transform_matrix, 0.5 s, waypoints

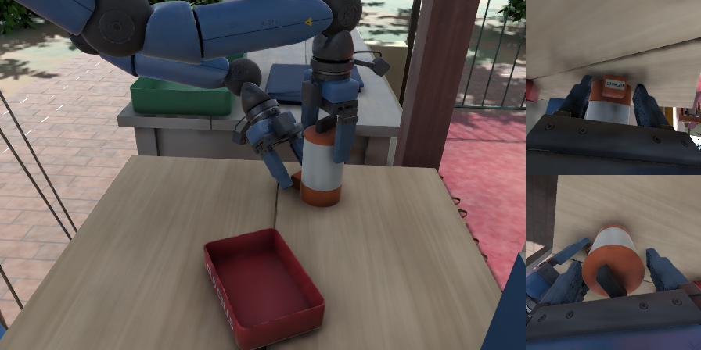R 675 -127 112, 0 0 -100, 31 -95 0, 94. L 640 -83 23, 42 -57 -71, 81 59 0, 63. Base. Camera 466 -804 457, 12 85 -51, 99 -14 1
right matrix: 0.951 0.310 0.000 0.675 0.310 -0.951 0.001 -0.127 0.000 -0.001 -1.000 0.112; gripper: 0.094
left matrix: -0.414 0.809 0.417 0.640 0.571 0.588 -0.573 -0.083 -0.709 0.001 -0.705 0.023; gripper: 0.063
base: 0.000 0.000 0.000

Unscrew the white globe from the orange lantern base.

right gripper: 0.068
left gripper: 0.000
